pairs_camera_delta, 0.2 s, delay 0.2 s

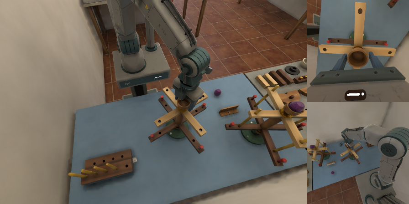R 133 3 593, 5 54 84, 63 64 -45, 68. Base. Camera 799, -5 -53 -84

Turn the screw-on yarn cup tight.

position x=+1 y=+0 z=+0 rotation rx=+0.0 ry=-0.1 rz=+0.2 grip=-13 | base forward=+0 left=+0 turn_left=+0.0
